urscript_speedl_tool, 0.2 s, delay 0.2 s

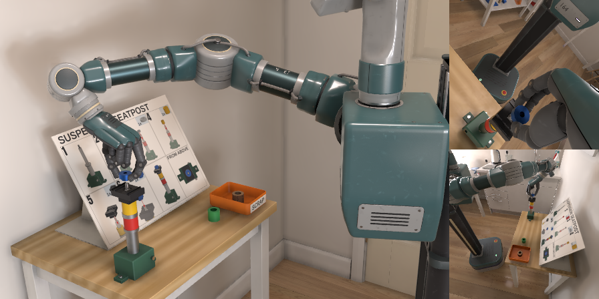R -224 470 1105, -1 100 1, 97 1 -25, 20, tips 15 29 124, 24 63 125, 6 64 125, -10 42 56, -22 41 51. Base. Camera 1469, -1 36 93, 100 3 0

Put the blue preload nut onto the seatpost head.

speedl(in_tool([-0.003, 0.006, 0.019, 0.00, 0.00, 0.00]), a=5)
rq_move(242)
set_thumb([0.000, 0.000, 0.000])
set_index([0.000, 0.000, 0.000])
set_middle([0.000, 0.000, 0.000])
set_ring([0.000, 0.000, 0.000])
set_little([0.000, 0.000, 0.000])
set_base([0.000, 0.000, 0.00])
